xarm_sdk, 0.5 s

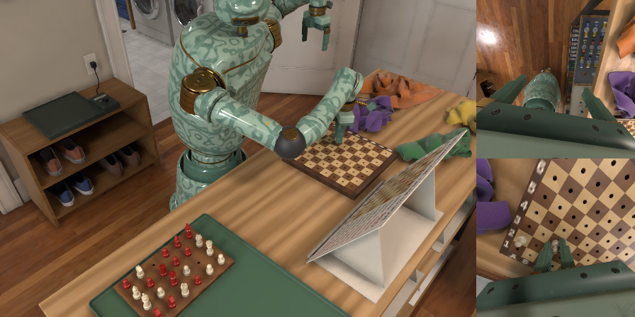R 512 6 825, -1 0 -100, 51 -86 0, 16. L 263 428 946, 1 0 -100, 89 -46 1, 110. Base. Camera 742 -1084 1630, -38 67 -64, 88 47 -3
right.set_servo_cartesian([511.6, 6.4, 824.9, -179.9, 0.3, 30.4])
right.set_gripper_position(126)
left.set_servo_cartesian([263.0, 428.3, 946.4, 179.7, 0.0, 62.3])
left.set_gripper_position(850)
base.move(0.0, 0.0, 0.0)

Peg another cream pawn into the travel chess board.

right.set_servo_cartesian([511.1, 6.4, 812.0, -179.9, 0.1, 30.4])
right.set_gripper_position(3)
left.set_servo_cartesian([262.6, 428.2, 946.5, 179.7, 0.0, 62.3])
